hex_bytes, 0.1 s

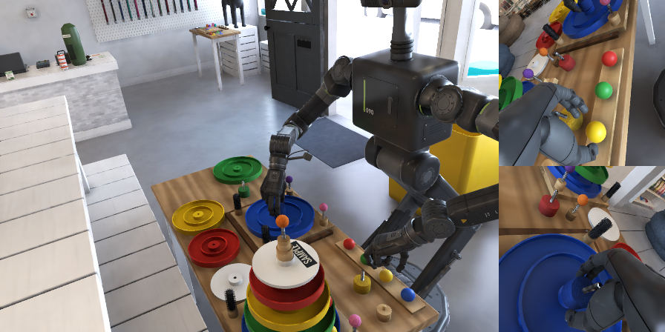R 23 781 1107, 0 100 1, -38 1 -93, 48, tips 15 15 124, 24 78 126, 6 78 126, -10 40 61, -21 39 56. L 300 783 794, 0 100 0, 90 0 -44, 47, tips 15 -16 124, 24 -77 126, 6 -78 125, -10 -40 66, -22 -39 60. Base. Camera 845, -5 48 88, 99 10 0

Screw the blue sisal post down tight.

7FF8027FB8047FD587802800800800800800800800800800800800800800800800800800800800800800826800800800800800800800800800800800800800800800800800800
